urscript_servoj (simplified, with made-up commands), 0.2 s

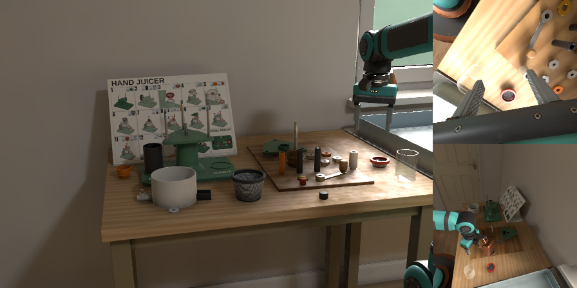R joints 8 -20 122 1 78 32, 441 -48 158, 0 1 -100, 64 77 1, 72. Camera -672 712 505, 92 -25 -29, -27 -96 -3
servoj([0.1316, -0.3552, 2.1371, 0.0121, 1.3562, 0.5646])
rq_move(88)

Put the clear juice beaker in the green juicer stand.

servoj([0.3193, -0.3710, 2.1740, 0.0041, 1.3400, 0.6315])
